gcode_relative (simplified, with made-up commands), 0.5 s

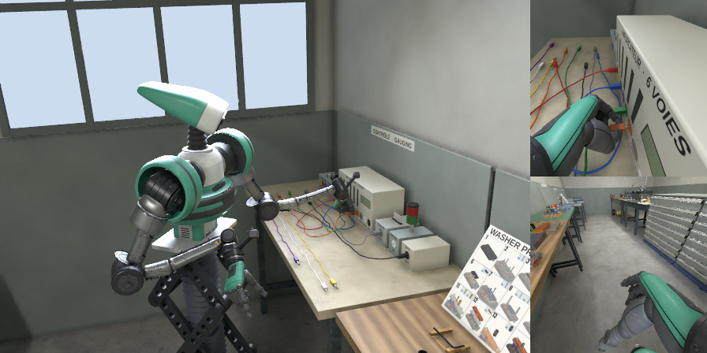R 275 -197 91, 60 0 -80, -1 -100 -1, 72, tips 15 -12 123, 15 106 124, 6 43 74, -10 40 66, -22 39 60. L 402 665 60, 49 30 -82, 68 -71 15, 0, tips 8 -44 120, 15 -65 126, 7 -45 63, -10 -43 56, -22 -41 51. Base. Camera 752 -1244 850, -36 88 -30, 93 37 -5

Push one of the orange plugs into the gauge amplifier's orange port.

T1 G91 G1 X0.0 Y0.0 Z0.0 A0.0 B0.0 C0.0 S71.5
T2 G91 G1 X-4.7 Y-3.2 Z-1.3 A0.0 B0.0 C0.0 S0.2
T2 M100 (thumb) -2.0 5.8 6.0
T2 M100 (index) -0.7 -4.9 4.7
